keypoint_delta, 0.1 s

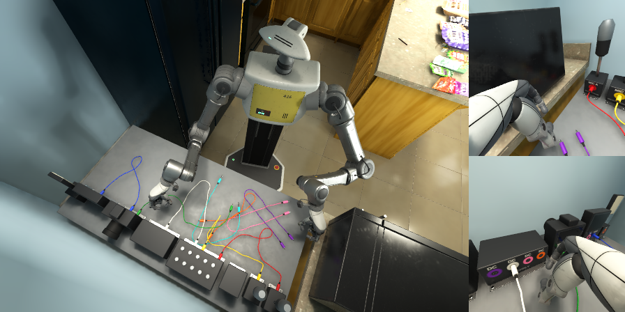R -311 1130 308, 16 89 -42, -96 3 -29, 10, tips 17 32 122, 18 70 123, 7 47 80, -11 43 71. L 363 1065 180, -31 93 -21, -57 0 82, 10, tips 17 -32 122, 18 -70 123, 7 -47 80, -11 -43 71. Base. Camera 1229, 3 88 47, 100 -4 0

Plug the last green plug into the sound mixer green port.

R522499490523500521538500510t500500500i500500500m500500501r500500500 L500500500502500496497500503t500499500i500500500m500500500r500500499 B500500500
